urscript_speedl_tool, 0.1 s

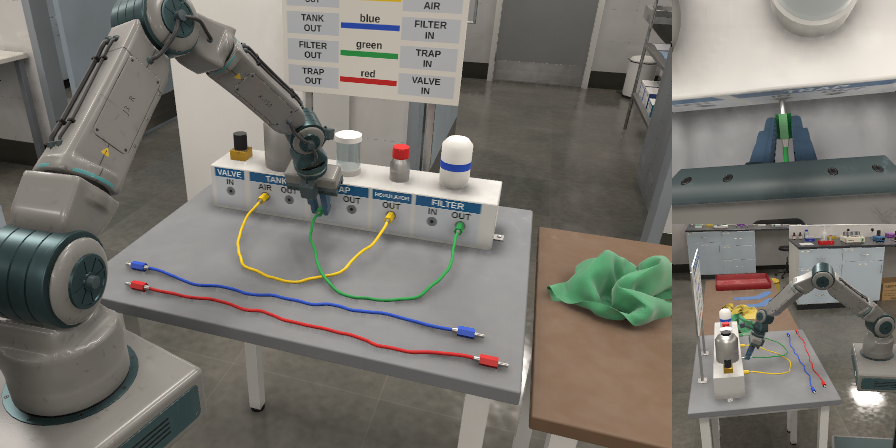R -30 551 1135, 13 91 39, 95 0 -33, 16. Base. Camera 1450, 0 46 89, 100 -1 0

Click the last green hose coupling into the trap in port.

speedl(in_tool([0.037, -0.005, 0.019, 0.00, 0.00, 0.00]), a=5)
rq_move(254)
set_base([0.000, 0.000, 0.00])
